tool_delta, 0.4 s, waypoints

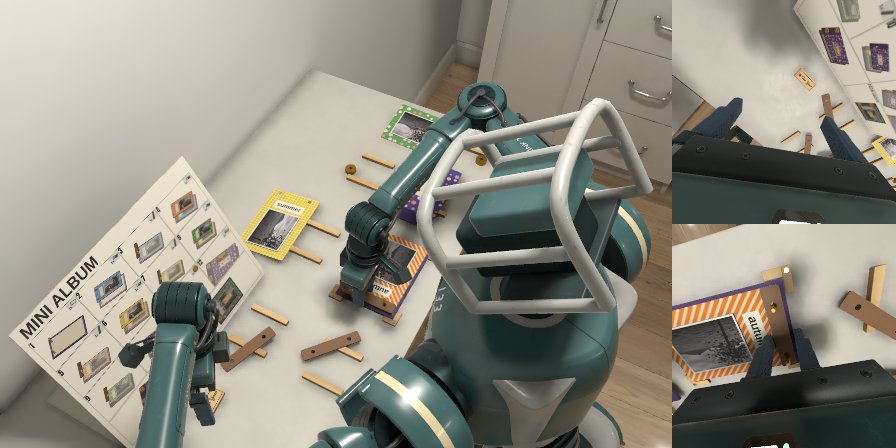R 47 1126 749, -1 100 -2, -48 -2 -88, 30. L -201 964 482, 0 100 -1, -13 1 99, 110. Base. Camera 1149, 0 77 63, 100 0 0

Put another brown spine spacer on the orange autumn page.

R494498475500500500540 L500500500 B500500500
